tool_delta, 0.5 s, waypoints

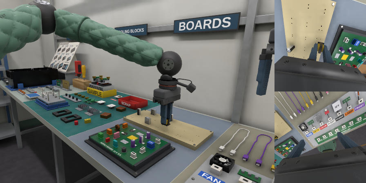R 296 77 307, 0 100 0, 49 0 -87, 110. L 112 252 613, 0 100 0, -70 0 -72, 19. Camera 308, 0 23 97, 100 -1 0

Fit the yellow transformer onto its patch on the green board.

R500500500 L460607499500500500481
